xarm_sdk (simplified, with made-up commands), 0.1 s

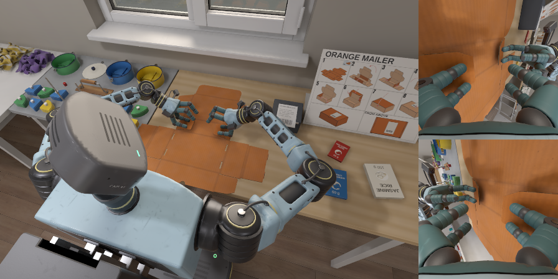R 527 -36 55, 1 82 -58, -1 -58 -82, 63, tips 19 -38 120, 19 41 121, -19 39 120, -19 -38 120. L 526 64 53, -1 -81 -58, -1 -58 81, 63, tips 19 38 120, 19 -41 121, -19 -38 121, -19 38 120. Base. Camera -61 -253 821, 54 23 -81, 29 -95 -7
right.set_servo_cartesian([527.0, -36.0, 54.6, -125.1, 0.0, -0.5])
right.set_gripper_position(476)
right.move_thumb(18.6, -37.9, 119.5)
right.move_index(18.6, 40.9, 120.7)
right.move_middle(-18.6, 38.6, 120.3)
right.move_ring(-18.6, -38.0, 119.6)
left.set_servo_cartesian([526.5, 63.6, 53.2, 125.5, -0.2, -0.7])
left.set_gripper_position(480)
left.move_thumb(18.6, 38.1, 120.3)
left.move_index(18.6, -41.2, 120.9)
left.move_middle(-18.6, -38.3, 120.5)
left.move_ring(-18.6, 38.2, 120.1)
base.move(0.0, 0.0, 0.0)

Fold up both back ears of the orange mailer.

right.set_servo_cartesian([526.4, -32.4, 48.3, -124.8, -0.2, -0.5])
right.set_gripper_position(481)
right.move_thumb(18.6, -38.0, 119.6)
right.move_index(18.6, 42.1, 121.1)
right.move_middle(-18.6, 38.4, 120.1)
right.move_ring(-18.6, -38.3, 119.6)
left.set_servo_cartesian([527.1, 59.8, 46.8, 125.4, -0.2, -0.6])
left.set_gripper_position(485)
left.move_thumb(18.6, 38.2, 121.0)
left.move_index(18.6, -43.0, 121.0)
left.move_middle(-18.6, -38.3, 120.2)
left.move_ring(-18.6, 38.5, 120.4)
base.move(0.0, -0.1, 0.0)
